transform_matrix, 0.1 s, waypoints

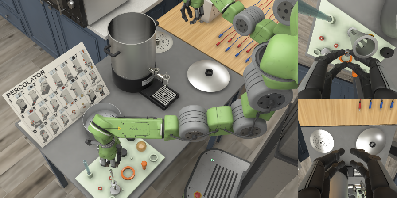R 493 -369 270, 0 0 -100, -97 26 0, 12, tips 19 -14 146, 18 14 147, -18 14 147, -18 -14 146. L 496 396 108, -8 -2 -100, 22 -98 0, 10, tips 19 13 146, 18 -13 146, -18 -6 145, -18 6 145. Base. Camera 137 813 1256, 26 -53 -81, -89 -45 1
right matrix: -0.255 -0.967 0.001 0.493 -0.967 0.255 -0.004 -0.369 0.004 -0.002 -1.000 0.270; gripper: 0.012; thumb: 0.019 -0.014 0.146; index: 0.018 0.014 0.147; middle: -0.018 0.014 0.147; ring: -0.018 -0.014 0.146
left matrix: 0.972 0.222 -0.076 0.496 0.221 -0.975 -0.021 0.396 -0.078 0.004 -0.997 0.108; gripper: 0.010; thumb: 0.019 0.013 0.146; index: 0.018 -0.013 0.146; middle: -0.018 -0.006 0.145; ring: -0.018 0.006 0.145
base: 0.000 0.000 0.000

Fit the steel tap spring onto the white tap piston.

right matrix: -0.255 -0.967 0.001 0.494 -0.967 0.255 -0.004 -0.370 0.003 -0.002 -1.000 0.270
left matrix: 0.995 -0.033 -0.089 0.492 -0.033 -0.999 -0.001 0.318 -0.089 0.004 -0.996 0.154; gripper: 0.000; thumb: 0.019 0.003 0.142; index: 0.018 0.000 0.141; middle: -0.018 0.005 0.140; ring: -0.018 -0.005 0.140
base: 0.001 0.000 0.000
